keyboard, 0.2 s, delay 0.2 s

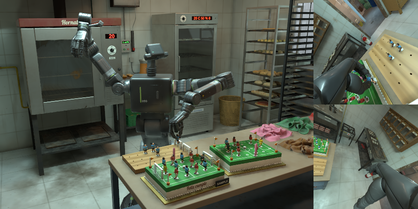R -417 166 1682, 0 100 0, -12 0 -99, 96, tips 15 -12 123, 21 106 124, 4 106 125, -13 107 122, -28 104 102. L 102 589 1491, 8 98 -19, 92 0 38, 7, tips 15 -34 124, 24 -55 126, 6 -57 125, -10 -42 56, -22 -42 51. Base. Camera 756, 0 26 96, 100 1 0

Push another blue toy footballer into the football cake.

L> d41 r6 q15 x7
